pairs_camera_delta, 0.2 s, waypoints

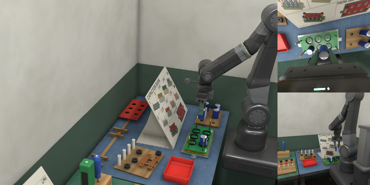R 312 90 1712, -1 90 44, 39 -40 83, 33. Base. Camera 1766, 2 -90 -43

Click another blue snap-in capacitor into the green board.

position x=-29 y=+35 z=-28 rotation rx=-0.4 ry=-1.7 rz=-0.6 grip=-9 | base forward=+0 left=+0 turn_left=+0.0
